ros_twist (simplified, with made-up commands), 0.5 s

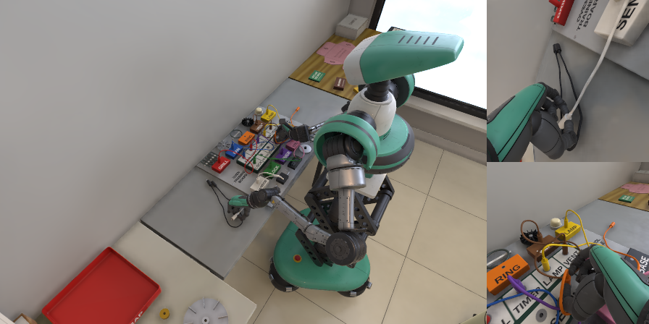R 403 -63 866, 54 23 -81, 40 -92 1, 7, tips 18 32 107, 18 62 108, 7 45 71, -10 41 62, -22 40 56. L 314 397 827, 6 42 -91, -99 16 1, 2, tips 17 -34 106, 18 -58 108, 7 -45 62, -10 -43 56, -22 -41 51. Base. Camera -98 951 1942, 37 -55 -75, -83 -56 0

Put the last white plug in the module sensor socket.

right_twist: {linear: {x: -0.001, y: 0.004, z: 0.040}, angular: {x: -0.24, y: 0.58, z: -0.01}}
right_gripper: {position: 0.008}
right_thumb: {thumb_x: -0.001, thumb_y: 0.001, thumb_z: -0.004}
right_index: {index_x: -0.002, index_y: 0.000, index_z: 0.000}
right_middle: {middle_x: -0.002, middle_y: 0.000, middle_z: 0.006}
right_ring: {ring_x: 0.000, ring_y: -0.001, ring_z: 0.005}
right_little: {little_x: 0.000, little_y: 0.000, little_z: 0.003}
left_twist: {linear: {x: 0.000, y: 0.000, z: 0.000}, angular: {x: 0.00, y: 0.00, z: 0.00}}
left_gripper: {position: 0.000}
left_thumb: {thumb_x: 0.000, thumb_y: 0.000, thumb_z: 0.000}
left_index: {index_x: 0.000, index_y: 0.000, index_z: 0.000}
left_middle: {middle_x: 0.000, middle_y: 0.000, middle_z: 0.000}
left_ring: {ring_x: 0.000, ring_y: 0.000, ring_z: 0.000}
left_little: {little_x: 0.000, little_y: 0.000, little_z: 0.000}
cmd_vel: {linear: {x: -0.001, y: 0.000}, angular: {z: -0.001}}
